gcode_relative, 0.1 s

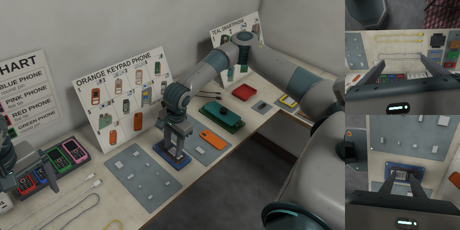R 524 -62 840, 0 0 -100, 99 -12 0, 49. L 575 429 1027, 0 0 -100, 0 100 0, 128. Base. Camera 134 476 1616, 44 -59 -67, -78 -63 4

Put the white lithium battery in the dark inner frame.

T1 G91 G1 X0.0 Y0.0 Z0.9 A0.0 B0.0 C0.0 S64.1
